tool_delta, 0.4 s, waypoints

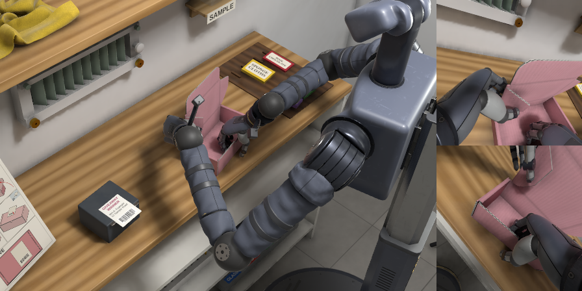R 111 1389 1377, 7 100 -3, -93 8 37, 31, tips 15 24 125, 21 71 126, 4 69 125, -12 70 122, -27 72 109. L -24 1290 1375, 43 64 63, 86 -10 -49, 27, tips 14 -17 125, 21 -58 126, 4 -60 125, -13 -61 122, -28 -63 109. Base. Camera 2268, 3 70 71, 100 -5 0

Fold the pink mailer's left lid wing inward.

R497497509503499501500t500500500i500500501m500500500r500500500l500500500 L506497507500500500476t503479496i499509497m500504498r500507500l500507500 B500500500
